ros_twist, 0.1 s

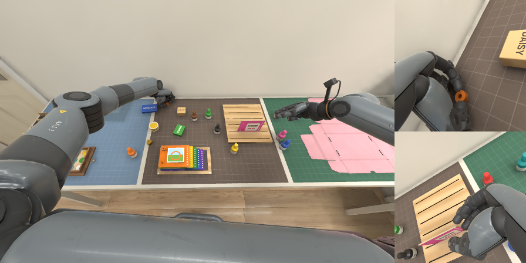R 542 -306 173, 1 83 -56, 75 -38 -54, 21, tips 16 28 123, 25 66 124, 6 66 125, -13 40 66. L 736 224 -2, -1 0 -100, -84 55 1, 6, tips 17 -30 107, 25 -60 108, 6 -44 72, -13 -41 64. Base. Head 4 56. Camera 121 4 640, 56 4 -83, 7 -100 0

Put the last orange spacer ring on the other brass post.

right_twist: {linear: {x: 0.000, y: 0.000, z: 0.000}, angular: {x: 0.00, y: 0.00, z: 0.00}}
right_gripper: {position: 0.021}
right_thumb: {thumb_x: 0.000, thumb_y: 0.000, thumb_z: 0.000}
right_index: {index_x: 0.000, index_y: 0.000, index_z: 0.000}
right_middle: {middle_x: 0.000, middle_y: 0.000, middle_z: 0.000}
right_ring: {ring_x: 0.000, ring_y: 0.000, ring_z: 0.000}
left_twist: {linear: {x: 0.000, y: 0.000, z: 0.000}, angular: {x: 0.00, y: 0.00, z: 0.00}}
left_gripper: {position: 0.000}
left_thumb: {thumb_x: 0.000, thumb_y: 0.000, thumb_z: 0.000}
left_index: {index_x: 0.000, index_y: 0.000, index_z: 0.000}
left_middle: {middle_x: 0.000, middle_y: 0.000, middle_z: -0.011}
left_ring: {ring_x: 0.000, ring_y: 0.000, ring_z: -0.011}
cmd_vel: {linear: {x: 0.000, y: 0.000}, angular: {z: 0.00}}
head: {pan: 0.00, tilt: 0.00}
